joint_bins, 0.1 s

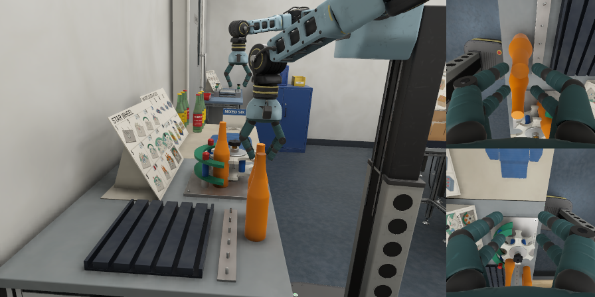R joints 95 64 -105 104 -91 81 32, 463 -307 317, -2 -3 -100, -99 -14 2, 45, tips 19 -31 131, 19 31 131, -19 31 131, -19 -31 131. L joints 62 81 -94 125 67 -67 -126, 336 313 203, 0 0 -100, 100 9 0, 29, tips 18 22 131, 19 -23 131, -19 -23 131, -19 23 131. Torso joints 925. Base. Camera 330 1049 426, 13 -95 -29, -99 -15 4

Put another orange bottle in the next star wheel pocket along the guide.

128 128 128 128 128 128 128 104 128 128 128 128 128 128 128 128 128 128 128 128 127 128 128 128 128 129 128 39 128 132 127 128 126 127 128 126 127 128 130 127 128 128 128 128
